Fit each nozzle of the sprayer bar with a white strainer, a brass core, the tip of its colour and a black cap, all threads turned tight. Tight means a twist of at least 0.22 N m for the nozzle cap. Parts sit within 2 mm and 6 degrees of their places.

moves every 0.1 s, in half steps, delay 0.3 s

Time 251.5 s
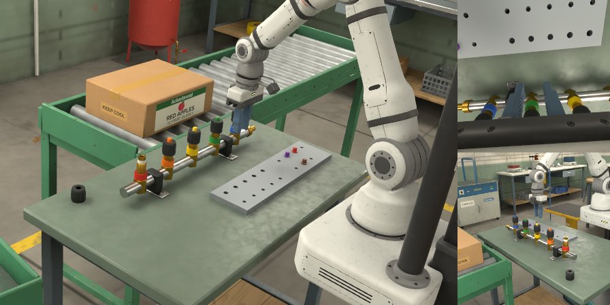C526 R532683654500600500442499418028e577561602

R586526568
R585530567
R582534566
R581540565
R575544562
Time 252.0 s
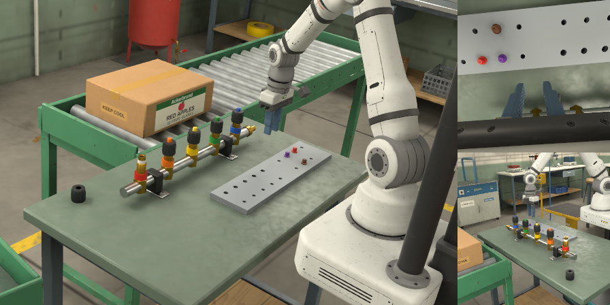C526 R555690672500600500442500418028e585565614

R562546550
R539544530
R519532515
R507514505
hold
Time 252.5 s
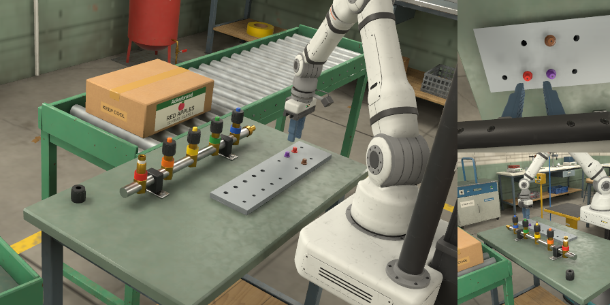C526 R573702686500600500442500418028e591573627

hold
hold
R499512498
R499522498
R499526498
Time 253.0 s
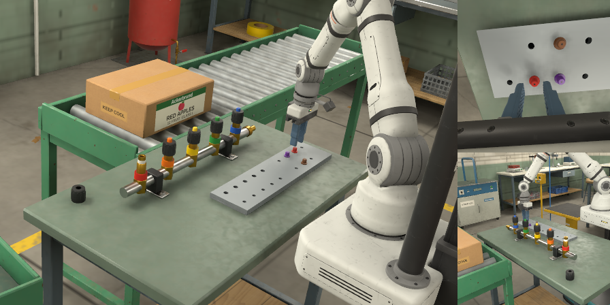C526 R574704687500600500442500418028e591574629

R499522498
R499514498
R500508500
hold
hold
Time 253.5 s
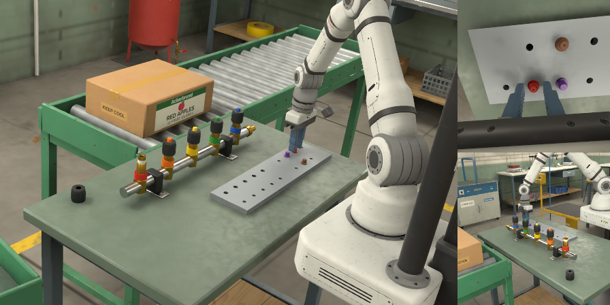C526 R573709686500600500442500418028e590577631

R500500500500500500479
hold
hold
hold
hold
hold
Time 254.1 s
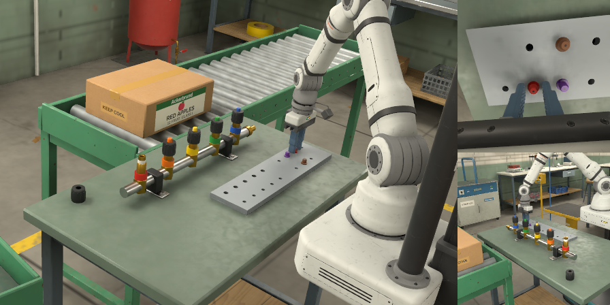C526 R573710686500600500442500418017e590577632

R500496500
R500486500
R497472497500500500504
R483450486
R465432472
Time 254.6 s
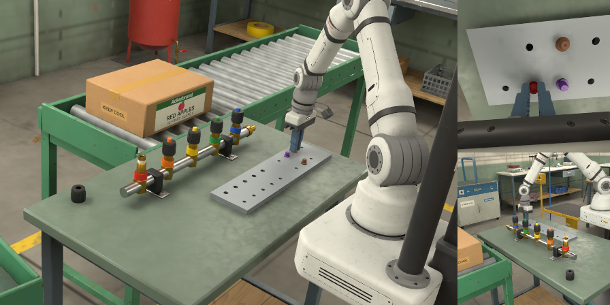C526 R573708686500600500442500418011e590577631

R444430454
R430440441
R421450437
R418456436
R417462435
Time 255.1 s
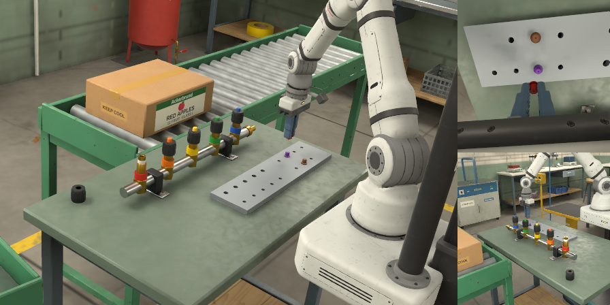C526 R562693677500600500442501418011e587567618

R417468432
R415470431
R414472432
R414474432
R414476432
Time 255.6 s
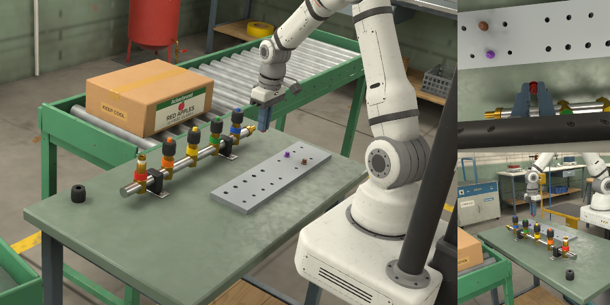C526 R540683660500600500442501418011e580561604

R413478430
R413482430
R413484430
R413486430
R413486430
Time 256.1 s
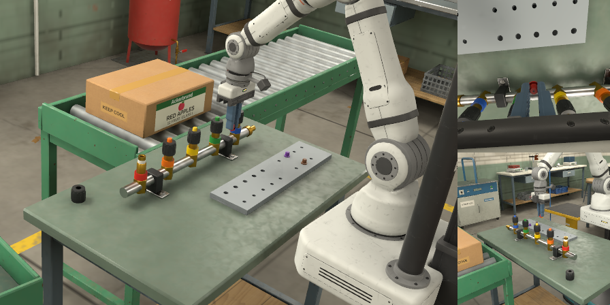C526 R516677641500600500442501418011e572560595

R413488430
R413492430
R413494430
R413498430
R413502430
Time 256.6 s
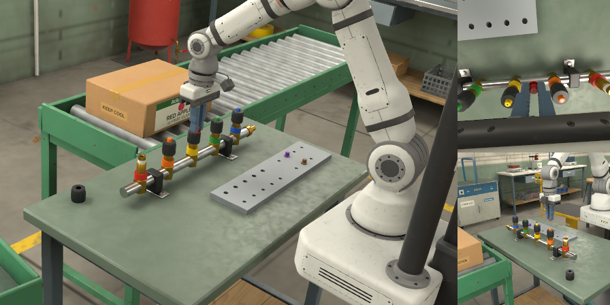C526 R493674622500600500442500418011e561563587

R417512432
R423520437
R445528455
R469530477
R488520492
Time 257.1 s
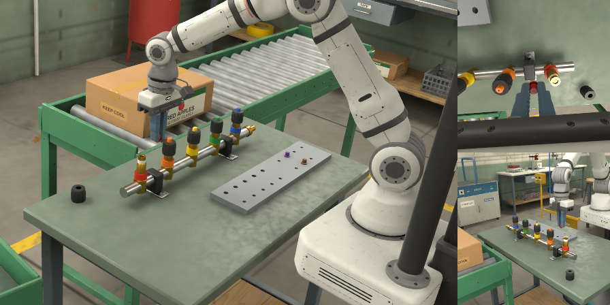C526 R470676604500600500442500418011e548571581

hold
hold
hold
hold
hold
hold
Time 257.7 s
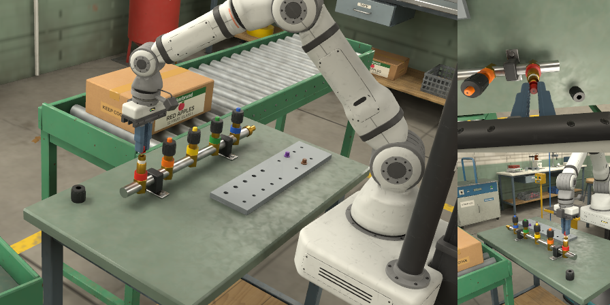C526 R466680601500600500442500418011e544574580

R502504499
R502508499
R500512500
R501512502
R501512502
R500510500
R500510500
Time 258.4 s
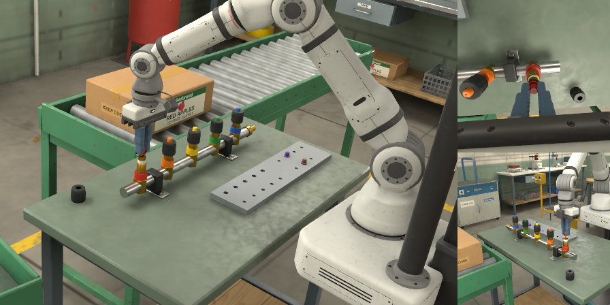C526 R466682601500600500442500418011e543575581

R500510500
R500500500
hold
hold
hold
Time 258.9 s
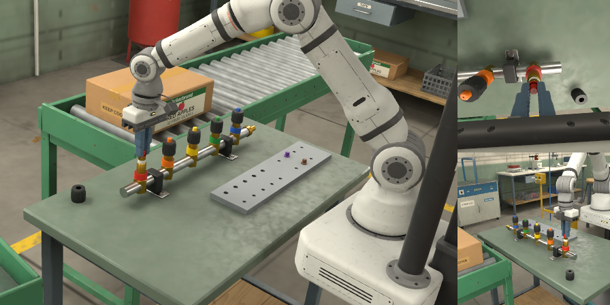C526 R466683601500600500442500418011e543575581

hold
hold
R500500500500500500513
hold
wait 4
R502494499500496500500
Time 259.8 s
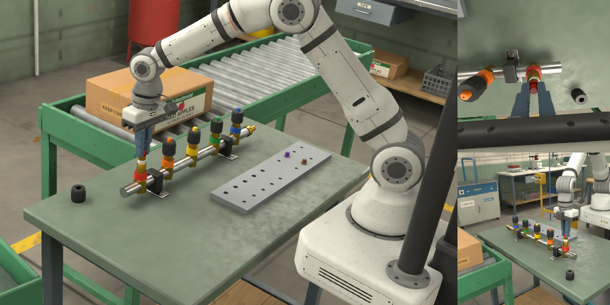C526 R466683601500600500442500418012e543575581

R502480499500480500500
R495468497500466500526
R479466494500462500500
R461478489500462500500
R440502483500460500500
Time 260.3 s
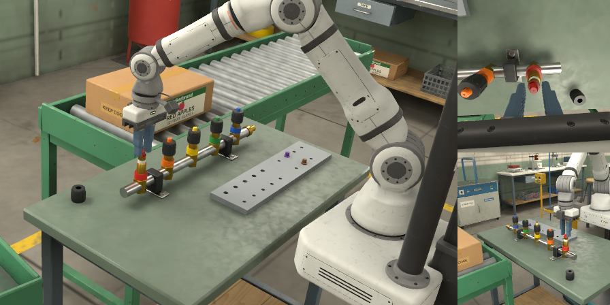C526 R466680601500600500450500413029e544574580

R423524479500460500500
R416540477500462500500
R418548476500462500500
R422554478500460500500
R426560479500460503500
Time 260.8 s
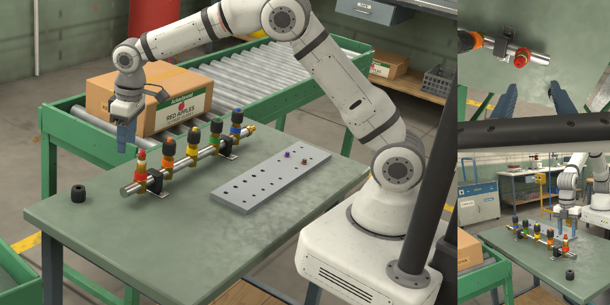C526 R452680597500600500485500401050e533585579

R437564483500462503500
R451560487500462503500
R468548491500462500500
R485534495500466500500
R496516498501480502500
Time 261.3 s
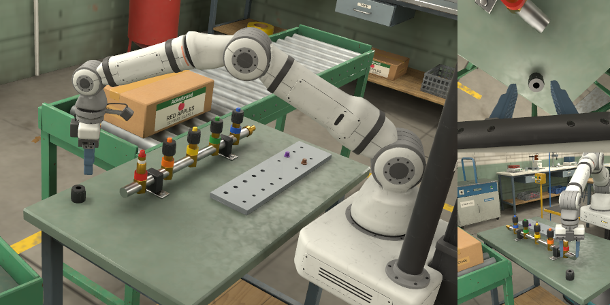C526 R433696591500600500521500402050e519609577

hold
hold
hold
R498520501
R498538501
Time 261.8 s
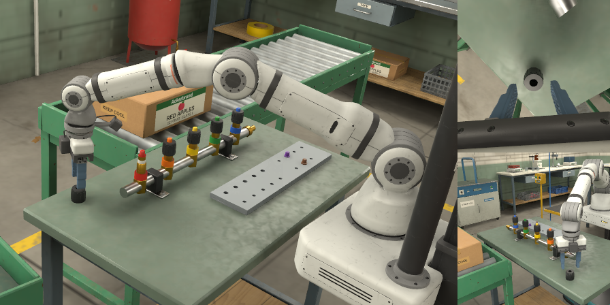C526 R429702590500600501540501408050e517613577

R500544500
R500534500498500501500
R502524499
R500514500
R500506500
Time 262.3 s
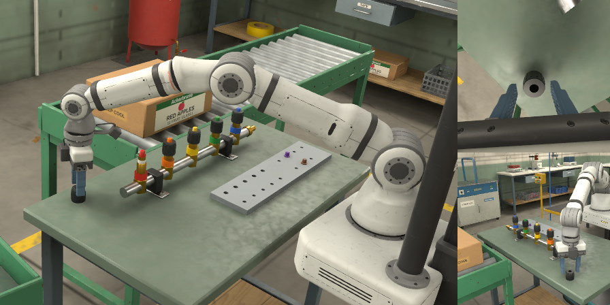C526 R429709590500600500540500408050e515618577

hold
hold
R500498500500500500470
hold
hold
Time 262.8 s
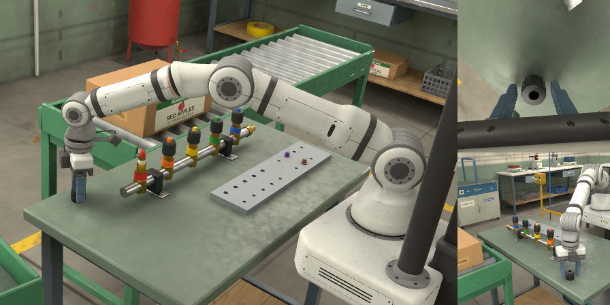C526 R429712590500600500540500408050e515619578

hold
hold
hold
R500496500500498500500
R500482500500484500500
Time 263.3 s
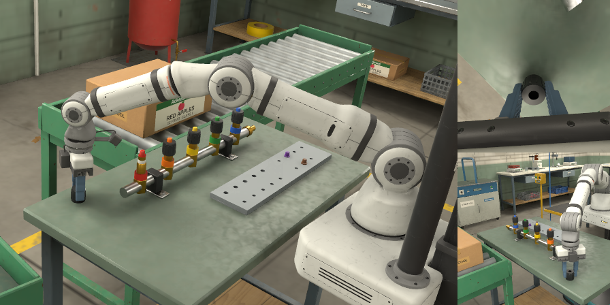C526 R429712590500600500540500408033e515619578

R501462502500468500500
R511436504500462500500
R527418506500462500500
R545406512500460500500
R557408517502460499500
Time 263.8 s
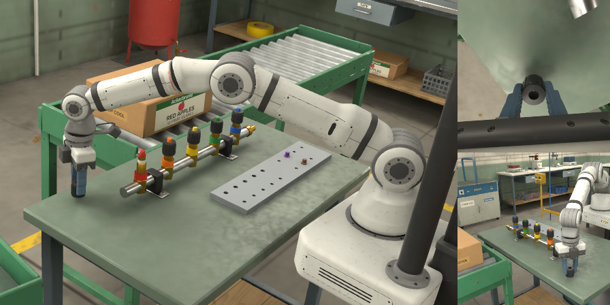C526 R430704591500600500556500417032e517614578

R567414519502462499500
R575420519499462498500
R584426523499460498500
R586436526499460498500
R584460523502462499500
